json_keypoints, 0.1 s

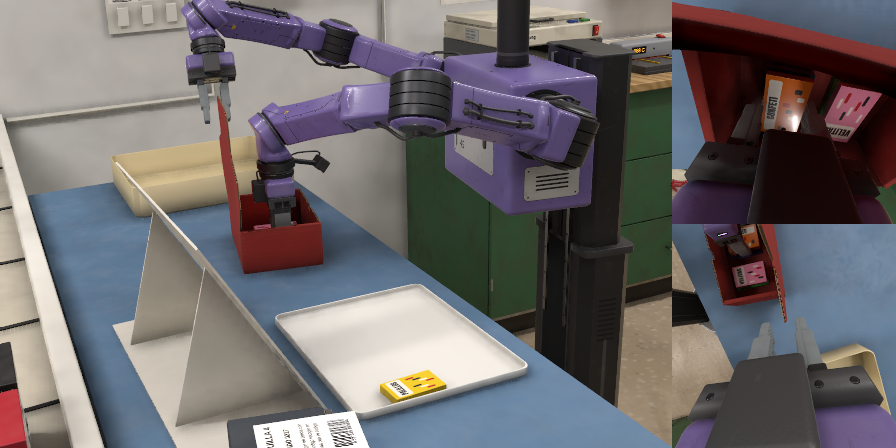R 603 -182 1110, 0 43 -91, 100 -2 -1, 29. L 525 37 916, 0 0 -100, -1 -100 0, 48. Base. Camera 749 1532 1481, -20 -92 -34, -97 23 -5
{"right": {"points": [603.3, -232.9, 1218.7, 578.7, -181.4, 1110.3, 628.0, -182.4, 1109.8]}, "left": {"points": [525.0, 37.3, 1035.8, 524.4, 3.0, 915.8, 525.4, 71.3, 915.8]}, "base": [0.0, 0.0, 0.000]}

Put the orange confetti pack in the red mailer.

{"right": {"points": [602.4, -233.4, 1218.9, 577.9, -181.9, 1110.5, 627.2, -182.9, 1110.1]}, "left": {"points": [523.7, 37.3, 1030.2, 523.6, 7.8, 910.3, 524.5, 66.4, 910.2]}}
